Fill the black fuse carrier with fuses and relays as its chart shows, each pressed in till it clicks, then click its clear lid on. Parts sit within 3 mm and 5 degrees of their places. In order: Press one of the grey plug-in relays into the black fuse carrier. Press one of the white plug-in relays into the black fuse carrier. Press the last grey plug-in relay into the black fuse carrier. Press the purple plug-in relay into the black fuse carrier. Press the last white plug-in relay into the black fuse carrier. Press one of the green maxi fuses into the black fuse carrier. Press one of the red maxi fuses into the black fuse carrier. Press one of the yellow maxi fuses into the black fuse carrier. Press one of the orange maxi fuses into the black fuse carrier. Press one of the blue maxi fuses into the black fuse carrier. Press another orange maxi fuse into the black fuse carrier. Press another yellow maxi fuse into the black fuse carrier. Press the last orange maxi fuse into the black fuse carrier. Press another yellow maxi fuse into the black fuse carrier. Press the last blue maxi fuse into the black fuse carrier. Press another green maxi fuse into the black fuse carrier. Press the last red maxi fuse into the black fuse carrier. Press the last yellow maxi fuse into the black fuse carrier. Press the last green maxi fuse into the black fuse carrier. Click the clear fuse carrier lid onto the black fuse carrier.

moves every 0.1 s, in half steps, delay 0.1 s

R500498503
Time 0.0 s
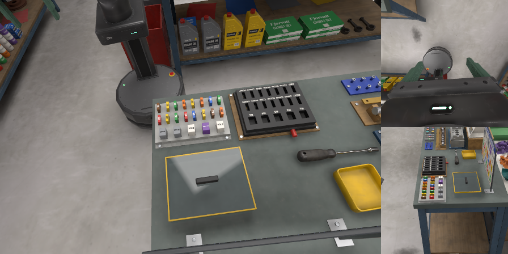C559 R378581402500600500402500480110e398490486

B503501500
B511505500
B523511500
B534516500
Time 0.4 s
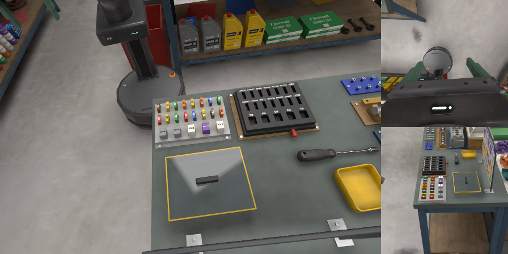C559 R381580398501600500402501480110e401490482

B542520500
R502502497 B549523500
B554525500
B556526500
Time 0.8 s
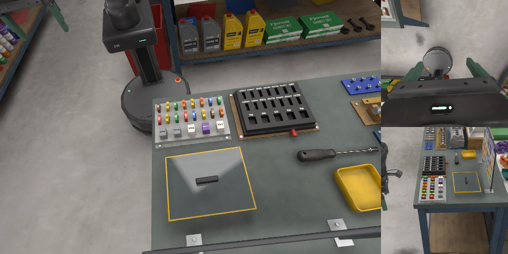C559 R395581379500600500402500479110e415490463

B556526500
B554525501
B550523501
B543520500
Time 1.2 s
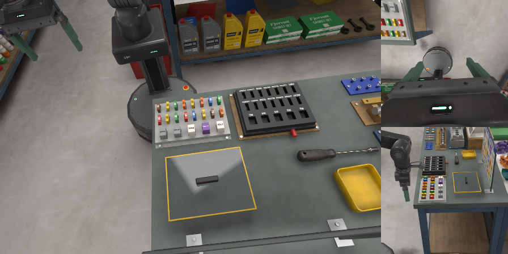C559 R412581357500600500402500479110e431490442

B535516500
B525512500
B513506500
hold
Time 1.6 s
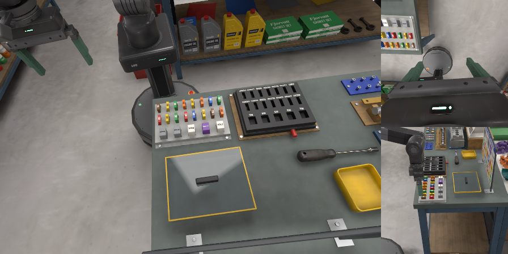C559 R419581347500600500402500479110e438490432

hold
hold
hold
hold
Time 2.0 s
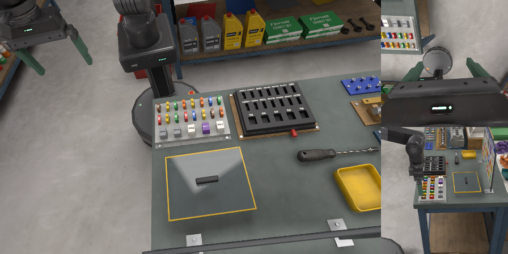C559 R419581347500600500402500479110e438490432

hold
hold
R508504499500500500460
R522512495500502500460
R542524490500504500460
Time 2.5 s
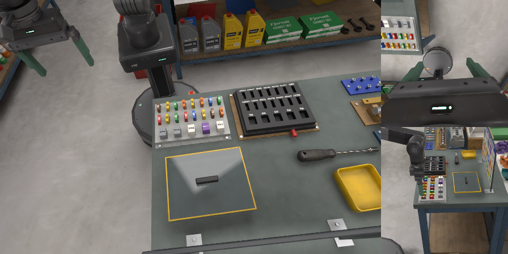C559 R421582347500600500402500480110e439490431

R558534485
R574544477500504500460
R587550474500504500460
R592554474498504499468
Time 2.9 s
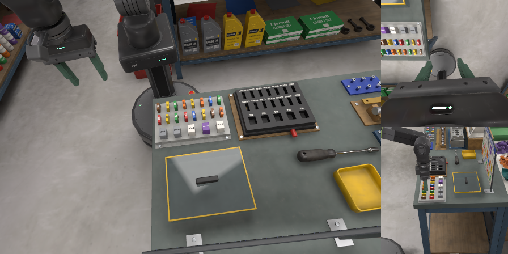C559 R437592342500600501401500483043e443492424

R592554474498504499500
R592554474500504500500
R591554473498504499500
R591554473498504499500
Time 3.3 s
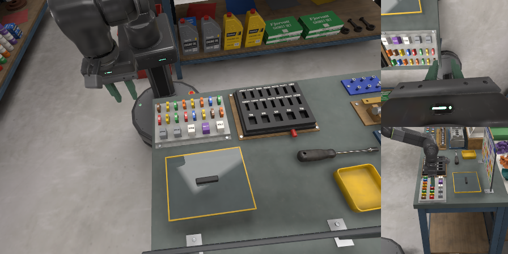C559 R457604335500600500401500486032e452497414

R590554474498504499500
R587554474498504499500
R579554478
R559552483498502499500
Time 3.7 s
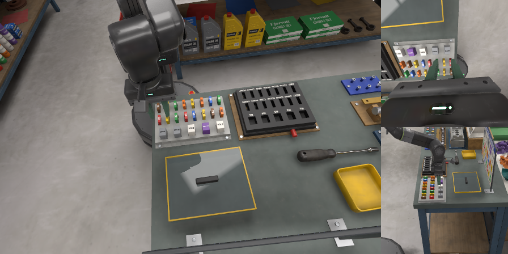C559 R477617330499600500401499489032e462504404

R539546490
R519534495
R506522499
R499510502501502498500
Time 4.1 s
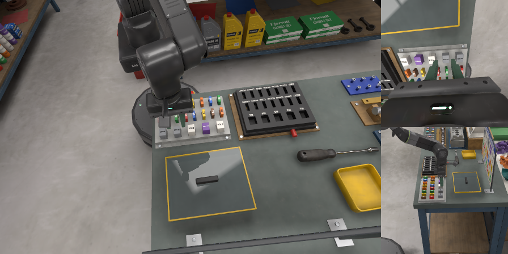C559 R482625328500600500401500489032e467509399

hold
R499500502500500500500
hold
R499498502
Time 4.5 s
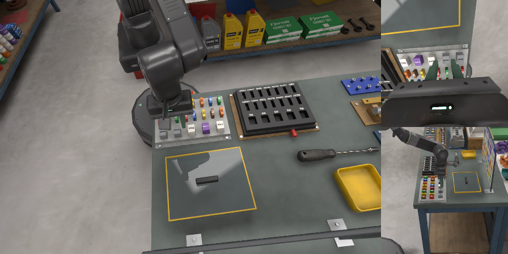C559 R482625328500600500401500490032e467509399

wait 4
R496506505500502500500
R497514508
R494526511
R493534515
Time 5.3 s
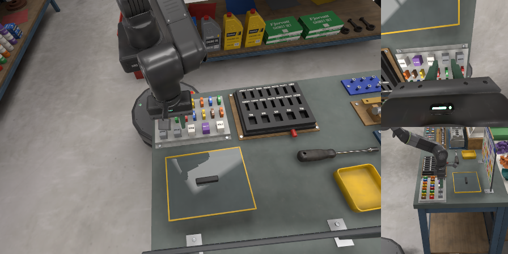C559 R482628329500600500400500491032e467510398

R494538511
R498536506
R498526503
R498516503
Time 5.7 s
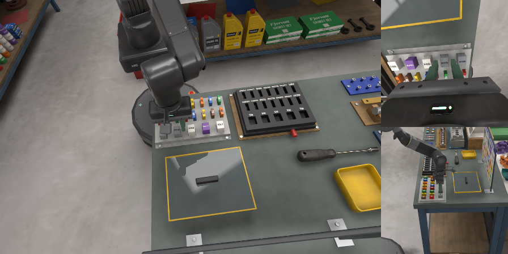C559 R481636330500600501400500491032e469512395

R499508502
R499504502
hold
hold
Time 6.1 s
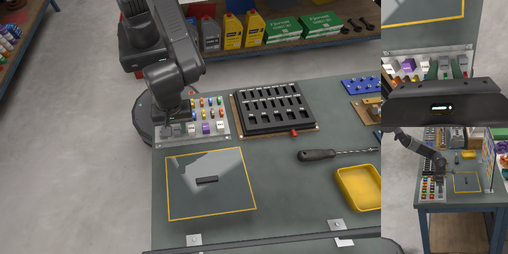C559 R481638330500600500400500491032e469513394

R499498502500502500468
hold
hold
hold
hold
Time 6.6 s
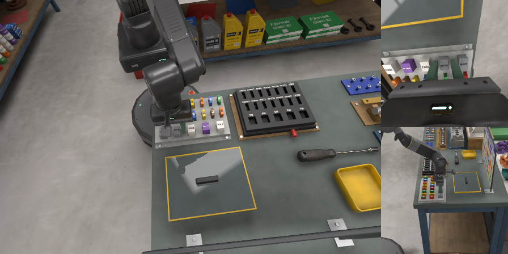C559 R481638330500600501400500492026e469513394

hold
R499494502
R499482502
R499462502
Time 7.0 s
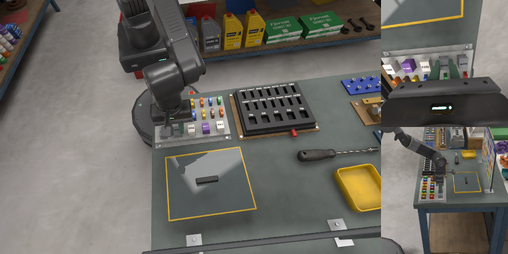C559 R481637330500600501400500492021e469512395

R500440503
R520432503
R555434505
R585454509
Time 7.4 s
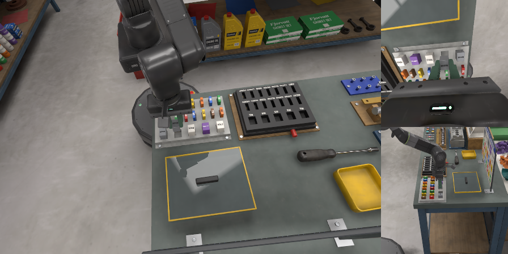C559 R484625331500600500400500492021e468507402

R601478511
R608494512
R609498510
R609500510
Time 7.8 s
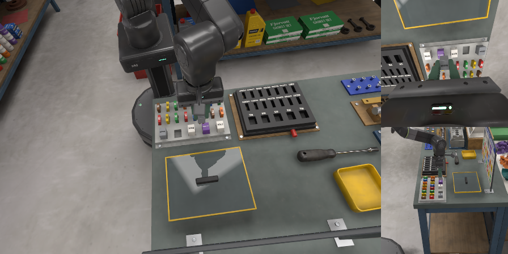C559 R507620333499600501400499492021e479510403

R608500512
R608498512
R608498512
R608498512
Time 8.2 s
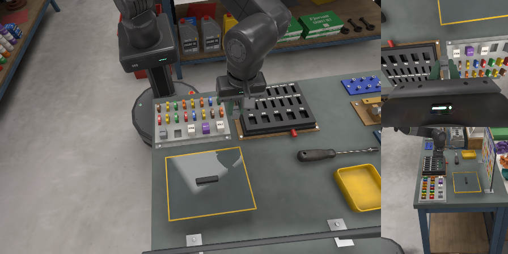C559 R532620335499600501400499492021e491517404

R608498512
R608498512
R607498511
R605500509
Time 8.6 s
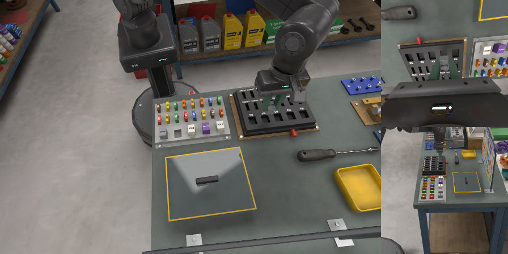C559 R557620337499600501400499492021e505528404

R602502510
R587512510
R561526507
R535530505
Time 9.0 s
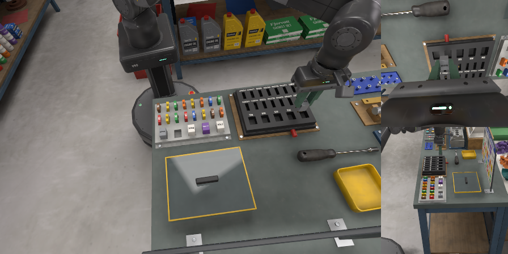C559 R578623339499600501400499491021e516542403

R513524503
R500512503
R496504502
hold
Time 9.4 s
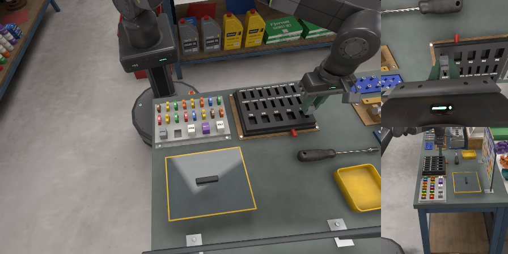C559 R581628339500600501400500492021e518545403

hold
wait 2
R496496502
hold
R498496503
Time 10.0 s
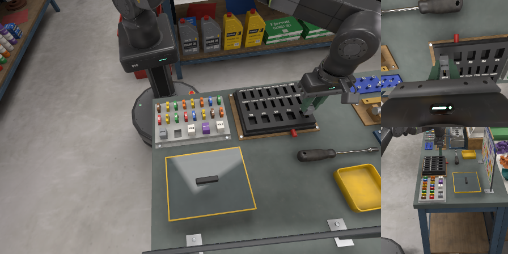C559 R581627339500600501400500492021e518545403

R498496503
hold
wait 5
R499504502
R499512502
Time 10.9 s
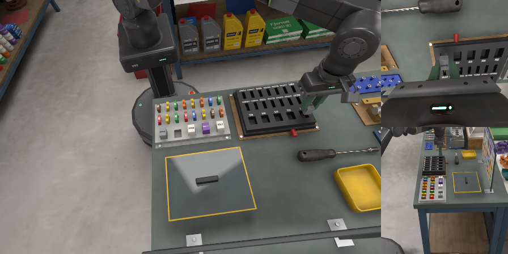C559 R581627339500600500400500492021e518545403

R499516502
R496516502
R496516502
R498522503500498500500
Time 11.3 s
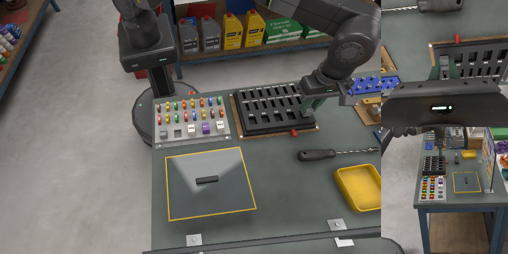C559 R581630339500600500400500491021e518546403

R498530503
R498530503
R496530502
R496524502
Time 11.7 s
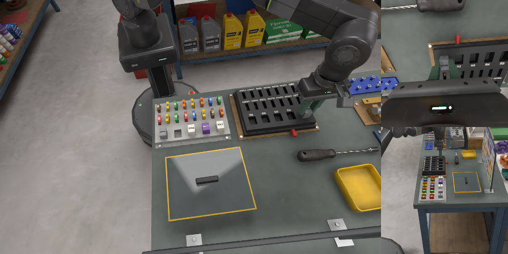C559 R581633339500600499400500491021e519547402

R496510502
R498500503
R498498503
hold
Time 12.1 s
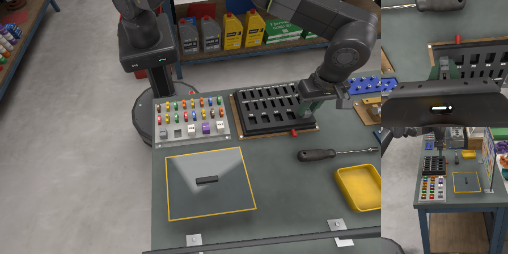C559 R581633339500600500400500491021e518547402

hold
R496498502500500500511
hold
hold
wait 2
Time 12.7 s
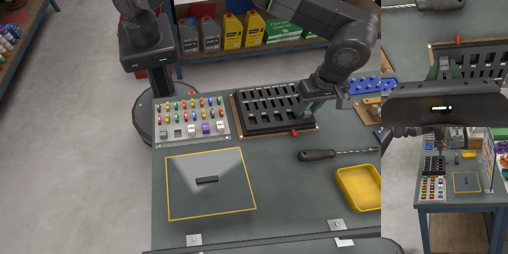C559 R581633339500600500400500491032e518546402

hold
R499492502
R498484503
R488474503
R470468499
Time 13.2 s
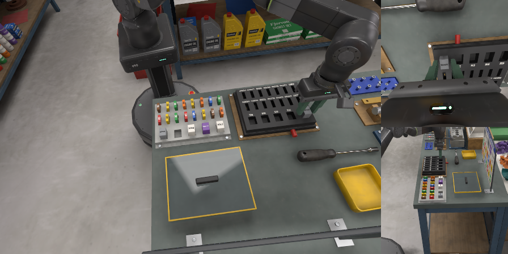C559 R580631340500600500400500491032e517544403

R444472494
R417484492
R401494493
R398498493
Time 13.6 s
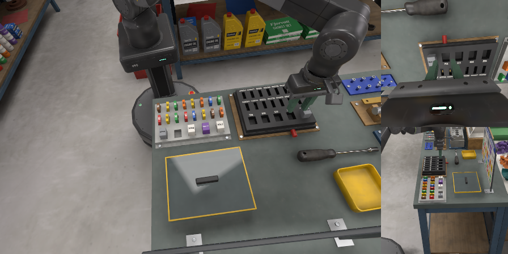C559 R566627338500600500400500491032e508532403

R397498492
R395498491
R394498492
R395498493
